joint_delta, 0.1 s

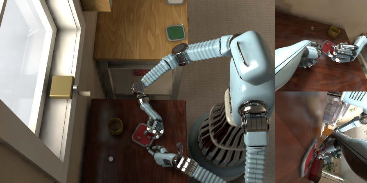R joints 59 23 -50 64 -56 70 21, 495 150 800, 43 79 -44, -88 47 -2, 11, tips 18 64 127, 17 113 128, 7 70 81, -9 63 71, -21 61 62. L joints -2 61 0 124 71 -54 64, 436 208 809, -21 -79 -58, -89 -9 46, 0, tips 34 -119 85, 32 -167 127, 6 -63 69, -9 -58 63, -21 -58 57. Torso joints 311. Camera 495 673 2424, 4 -43 -90, -100 -4 -3

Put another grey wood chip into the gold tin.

R496494499485500503486492t499505500i500495500m500499500r500500500l501500500 L505502496497502492505500t500500500i497500500m500500500r500500500l501500500
